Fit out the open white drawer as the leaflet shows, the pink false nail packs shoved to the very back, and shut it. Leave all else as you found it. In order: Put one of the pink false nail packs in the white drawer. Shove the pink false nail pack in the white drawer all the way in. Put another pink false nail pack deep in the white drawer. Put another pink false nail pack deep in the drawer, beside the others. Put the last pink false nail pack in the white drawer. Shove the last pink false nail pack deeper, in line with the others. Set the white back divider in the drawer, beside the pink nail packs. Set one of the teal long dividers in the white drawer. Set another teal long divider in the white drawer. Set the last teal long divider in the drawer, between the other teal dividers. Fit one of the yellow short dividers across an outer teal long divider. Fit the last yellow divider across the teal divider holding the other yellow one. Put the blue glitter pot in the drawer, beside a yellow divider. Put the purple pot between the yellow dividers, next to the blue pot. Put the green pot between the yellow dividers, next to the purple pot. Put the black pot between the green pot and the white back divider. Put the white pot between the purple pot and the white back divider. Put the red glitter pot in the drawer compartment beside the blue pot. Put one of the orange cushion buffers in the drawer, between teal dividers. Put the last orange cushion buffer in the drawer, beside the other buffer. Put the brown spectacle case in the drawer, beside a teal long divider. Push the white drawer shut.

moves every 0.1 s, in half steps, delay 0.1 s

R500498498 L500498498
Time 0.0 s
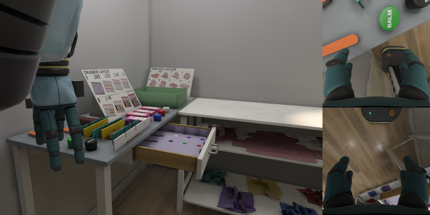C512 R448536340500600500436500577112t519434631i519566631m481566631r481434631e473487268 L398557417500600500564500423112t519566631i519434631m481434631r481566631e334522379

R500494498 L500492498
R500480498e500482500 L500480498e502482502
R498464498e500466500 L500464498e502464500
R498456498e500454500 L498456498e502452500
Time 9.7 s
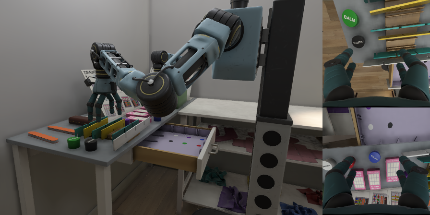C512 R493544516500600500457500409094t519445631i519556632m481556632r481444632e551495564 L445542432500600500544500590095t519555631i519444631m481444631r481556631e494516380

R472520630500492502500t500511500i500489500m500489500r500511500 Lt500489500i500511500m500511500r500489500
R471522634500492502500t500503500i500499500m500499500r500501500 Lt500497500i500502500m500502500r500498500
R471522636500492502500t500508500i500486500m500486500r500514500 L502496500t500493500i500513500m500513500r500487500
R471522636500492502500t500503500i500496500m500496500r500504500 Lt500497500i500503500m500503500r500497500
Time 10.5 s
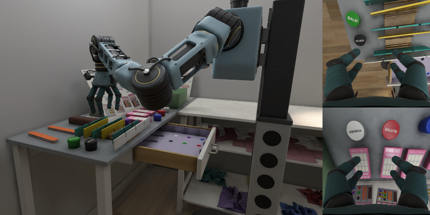C512 R483552560500600499467499406062t519461631i519539631m481539631r481461631e559491570 L445538432500600500544500590063t519539631i519461631m481461631r481539631e491511378

R487510569i500504500m500504500r500496500 Lt500506500i500493500m500493500r500507500
R492504538
Lt500507500
hold
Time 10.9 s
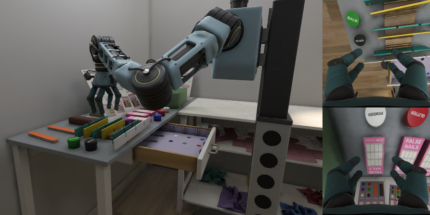C512 R480553572500600500469500405067t519458631i519542631m481542631r481458631e557491569 L445538432500600500544500590064t519541631i519461631m481461631r481539631e491511378

R502500500
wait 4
R504498497 L504498499
hold
hold
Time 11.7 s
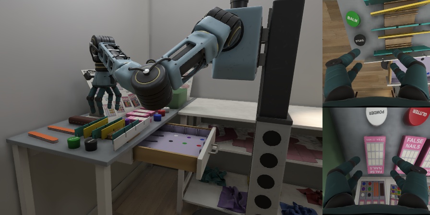C512 R480554572500600500469500405067t519458631i519542631m481542631r481458631e557491569 L445538432500600500544500590068t519542631i519458631m481458631r481542631e491511378

R504498499 L504498499
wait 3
R502512500500498500500
R500526502
R501544504
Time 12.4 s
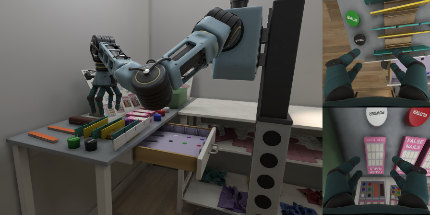C512 R481554572500600500469500405067t519458631i519542631m481542631r481458631e557491570 L446537432500600500544500590068t519542631i519458631m481458631r481542631e491511378

R501552504500498500500t500501500i500498500m500498500r500502500
R502554502i500499500m500499500r500501500
R502548500
R504538499
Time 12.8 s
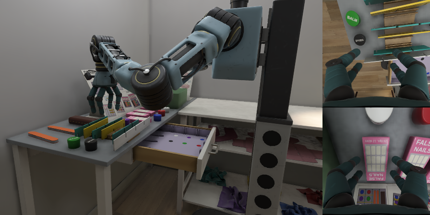C512 R480563573500600500470500405066t519459631i519541631m481541631r481459631e556494568 L446538432500600500544500590068t519542631i519458631m481458631r481542631e491511378

R504532499
hold
R502510500
hold
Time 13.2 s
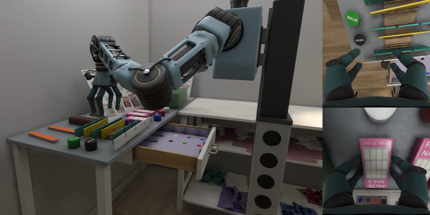C512 R481568573500600500470500404066t519459631i519541631m481541631r481459631e555496566 L446538432500600500544500590068t519542631i519458631m481458631r481542631e491511378

Rt500505500i500495500m500495500r500505500
hold
Rt500505500i500495500m500495500r500505500
Rt500501500i500498500m500498500r500502500
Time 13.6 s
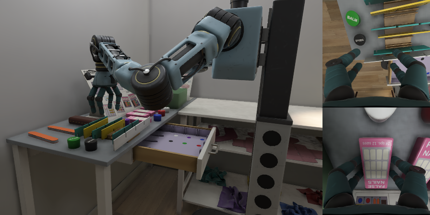C512 R480568573500600500470500404058t519463631i519538631m481538631r481463631e555497566 L446538432500600500544500590068t519542631i519458631m481458631r481542631e491511378

Rt500501500i500498500m500498500r500502500
Rt500501500
R502496500
R502482500i500498500m500498500r500502500
R502466498t500501500
R505446493e506474515
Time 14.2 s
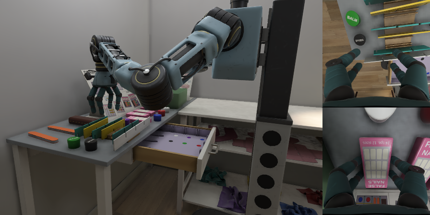C512 R480567573500600500470500405055t519464631i519536631m481536631r481464631e555496566 L446538432500600500544500590068t519542631i519458631m481458631r481542631e491511378

R512436484500502500500t500502500
R531446455500506500500r500502500
R552466419498510498500i500498500
R568486392498512498500m500498500
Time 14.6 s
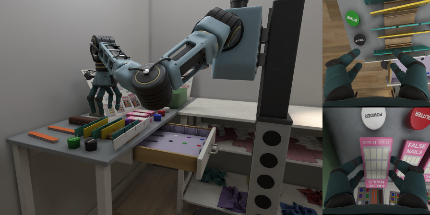C512 R483558568499600501468500405054t519465631i519535631m481535631r481465631e558492570 L446538432500600500544500590068t519542631i519458631m481458631r481542631e491511378

R574494379498512498500
R577498374498512498500t500501500
R577500372498512498500
R579500372498514498500
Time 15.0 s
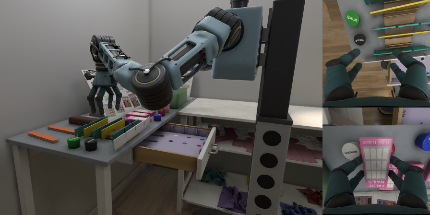C512 R495557549500600500462500408053t519466631i519535631m481535631r481465631e566494573 L446537432500600500544500590068t519542631i519458631m481458631r481542631e491511378

R579500372498514498500e508516497
R579500372498514498500
R579500372500514498500
R579500372500514498500
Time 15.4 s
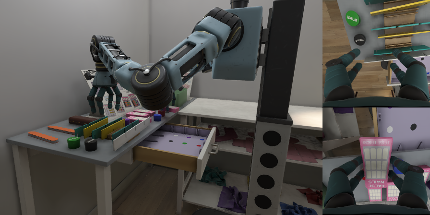C512 R507557527500600500454500411053t519466631i519535631m481534631r481465631e569497573 L446538432500600500544500590068t519542631i519458631m481458631r481542631e491511378

R575502375498512500500
R568516390498512500500
R555534412
R536562446498506498500
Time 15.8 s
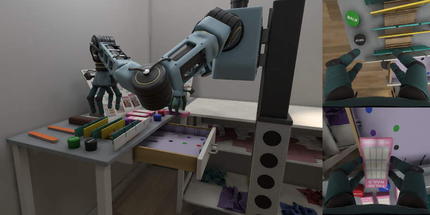C512 R519558507499600500448500415053t519466631i519535631m481534631r481465631e566503569 L446538432500600500544500590068t519542631i519458631m481458631r481542631e491511378

R520582473
R509582491
R504564497
R502538500
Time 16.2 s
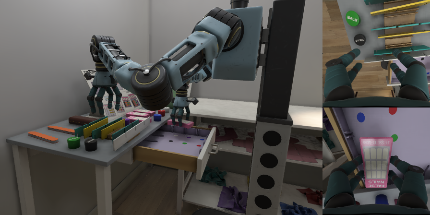C512 R522571502501600500446500416052t519466631i519535631m481534631r481465631e566509565 L446538432500600500544500590068t519542631i519458631m481458631r481542631e491511378

hold
hold
hold
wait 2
R502512500
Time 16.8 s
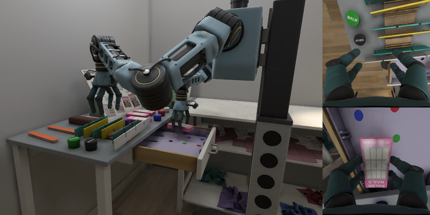C512 R522574502500600500446500416052t519466631i519535631m481534631r481465631e567510564 L446538432500600500544500590068t519542631i519458631m481458631r481542631e491511378

R502526500
R502544500502500502500
R500554500
R500554500e498512488
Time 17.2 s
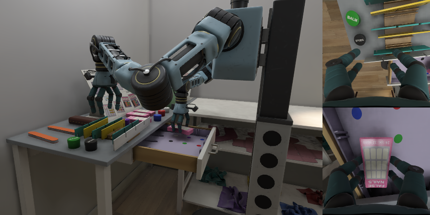C512 R522579502500600500446500416052t519466631i519535631m481534631r481465631e567512563 L446538432500600500544500590068t519542631i519458631m481458631r481542631e491511378

R502544500e499508492
R502526500t500499500i500501500m500501500r500499500
Rt500496500i500503500m500503500r500497500
Rt500495500i500505500m500505500r500495500
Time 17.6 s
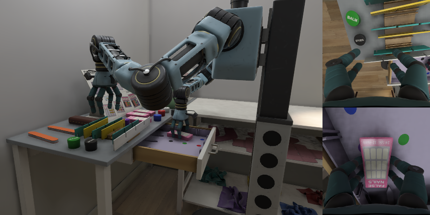C512 R522586502500600501446500416053t519465631i519535631m481535631r481465631e567513561 L446538432500600500544500590068t519542631i519458631m481458631r481542631e491511378

hold
hold
R502496500t500499500
R502482500t500499500m500501500
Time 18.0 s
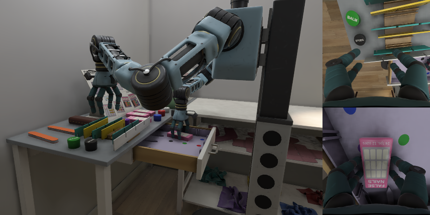C512 R522586502500600501446500416062t519461631i519539631m481539631r481461631e567514561 L446538432500600500544500590068t519542631i519458631m481458631r481542631e491511378

R506468499t500506500i500494500m500494500r500506500
R520466489t500512500i500488500m500488500r500512500
R537474478t500512500
R552486468t500512500i500488500m500488500r500512500
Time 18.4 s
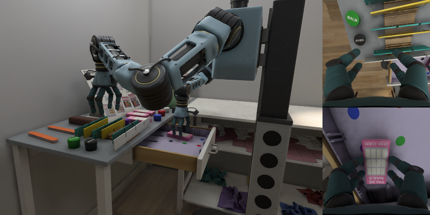C512 R524582501499600501446500416048t519468631i519533631m481533631r481467631e567513562 L446538432500600500544500590068t519542631i519458631m481458631r481542631e491511378

R561494462t500513500i500488500m500488500r500512500
R567498461t500512500i500487500m500487500r500513500
R567498461t500503499i500495499m500495499r500505499
R565502461t500506498i500490497m500490497r500510497
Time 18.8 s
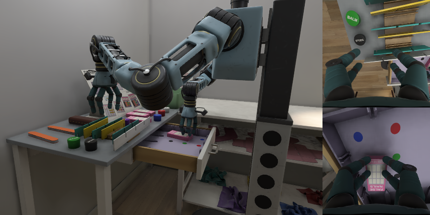C512 R533581495499600501446500416020t519483631i519519631m481519631r481481631e569515561 L446538432500600500544500590068t519542631i519458631m481458631r481542631e491511378

R557506465t500502499i500497499m500497499r500503499
R543518475t500506499i500493498m500493498r500507498
R522528486t500507498i500491497m500491497r500509497
R500532500t500499501i500500501m500500501r500500501
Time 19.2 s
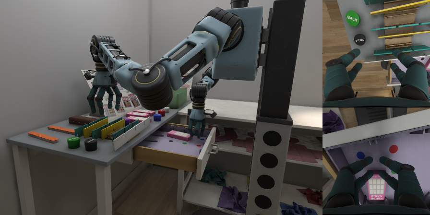C512 R542583489499600501446500416011t519487630i519514630m481513630r481486630e571518559 L446538432500600500544500590068t519542631i519458631m481458631r481542631e491511378

R480526513t500501500i500497500m500497500r500503500
R463516524t500496502i500505503m500505503r500495503
R450506532e484480513
R441500538500496500500
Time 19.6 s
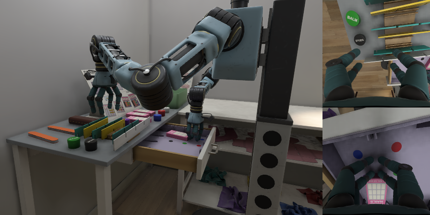C512 R538587492500600501446500416009t519487630i519512630m481512630r481488630e571519559 L446538432500600500544500590068t519542631i519458631m481458631r481542631e491511378

R434498543500492500500
R430498545500486500500i500501500r500499500
R426498546500482502500m500501500
R426498546500482502500
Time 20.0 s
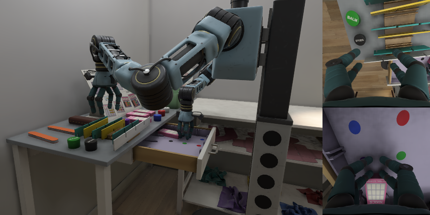C512 R527587499500600501451501413013t519485631i519515631m481514631r481485631e568515561 L446538432500600500544500590068t519542631i519458631m481458631r481542631e491511378

R428498544500482502500
R432498541500484500500
R439498536500486500500
R452498528500490500500
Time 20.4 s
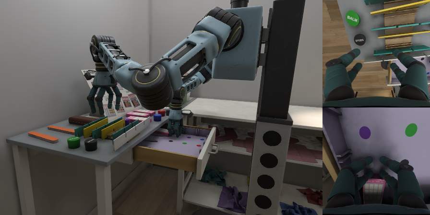C512 R515587506500600501460501408013t519485631i519515631m481515631r481485631e564511561 L446538432500600500544500590068t519542631i519458631m481458631r481542631e491511378

R467498519
R481498509
hold
hold
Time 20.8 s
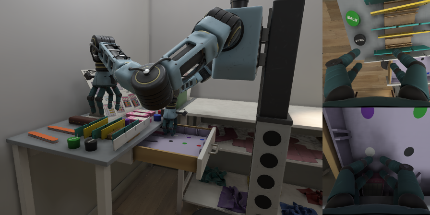C512 R509587509500600500463501407013t519485631i519515631m481515631r481485631e561510561 L446538432500600500544500590068t519542631i519458631m481458631r481542631e491511378

hold
R512488496
R521474493
R521444495
R515416496
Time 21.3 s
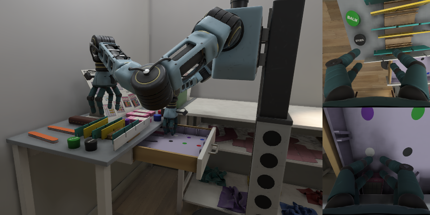C512 R510585509500600501463500407013t519485631i519515631m481515631r481485631e561510561 L446538432500600500544500590068t519542631i519458631m481458631r481542631e491511378

R502398502
R489396506500500500500t500494500i500506500m500506500r500494500e485458521
R457412521t500482500i500518500m500517500r500483500
R425432536t500476500i500524500m500524500r500476500
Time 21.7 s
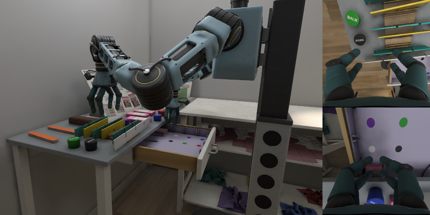C512 R511570508499600500463500407015t519484631i519516631m481516631r481484631e561505565 L446538432500600500544500590068t519542631i519458631m481458631r481542631e491511378

R394452549
R377462556
R370466559
R368468561
